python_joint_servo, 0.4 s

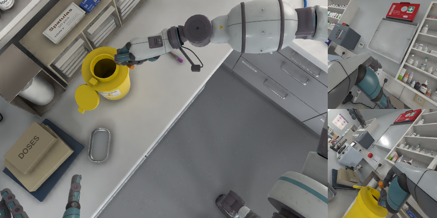R joints -12 120 43 109 3 10 98, 783 -186 267, 46 44 -77, 45 63 63, 0, tips 24 44 133, 27 72 135, 9 55 84. L joints 109 52 -36 140 28 -98 116, 649 194 480, 84 -44 -32, -54 -74 -40, 119, tips 21 13 152, 30 -130 154, 6 -130 154. Torso joints 367. Camera 458 -1 1153, 15 -16 -98, -77 -64 -1
right.servo_j([-0.201, 2.093, 0.752, 1.910, 0.053, 0.182, 1.712])
right.gripper.move(0.000)
right.move_thumb(0.024, 0.044, 0.133)
right.move_index(0.027, 0.072, 0.135)
right.move_middle(0.009, 0.055, 0.084)
left.servo_j([1.910, 0.915, -0.625, 2.445, 0.484, -1.710, 2.018])
left.gripper.move(0.119)
left.move_thumb(0.021, 0.013, 0.152)
left.move_index(0.030, -0.130, 0.154)
left.move_middle(0.006, -0.130, 0.154)
torso.move(0.367)

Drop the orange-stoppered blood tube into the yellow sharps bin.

right.servo_j([-0.315, 2.146, 0.836, 1.832, 0.232, 0.159, 1.842])
right.move_thumb(0.024, 0.045, 0.132)
right.move_index(0.027, 0.071, 0.134)
left.servo_j([1.907, 0.917, -0.623, 2.445, 0.485, -1.707, 2.019])
